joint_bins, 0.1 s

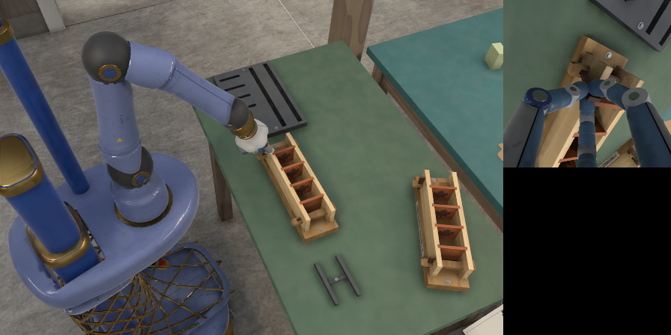R joints -1 -1 -23 141 35 24 -37, 408 -77 101, 40 10 -91, 89 -29 36, 2, tips 0 -7 145, 8 5 146, -9 5 146. Torso joints 506. Base. Camera -102 -747 1153, 34 48 -81, 81 -59 -1

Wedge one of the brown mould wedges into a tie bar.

126 128 135 128 99 123 161 0 128 128 128 128 128 128 128 128 128 128 128 128 128
